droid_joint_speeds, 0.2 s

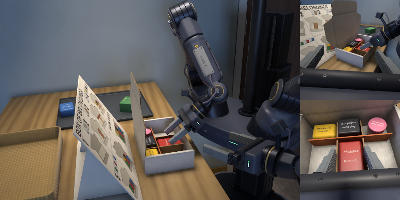R joints -38 44 12 116 -84 72 -40, 435 -38 56, 65 -41 -64, -53 -85 0, 59. L joints 34 40 13 79 51 93 49, 509 221 172, 3 -100 -7, -99 -2 -13, 110. Torso joints 388. Base. Camera 1075 589 586, -61 -69 -40, -74 67 -4

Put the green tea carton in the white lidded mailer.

[-0.01, -0.09, 0.02, 0.00, 0.06, 0.02, -0.09, 0.36, 0.00, 0.00, 0.00, 0.00, 0.00, 0.00, 0.00, 0.00, 0.000, 0.000, 0.000, 0.00]
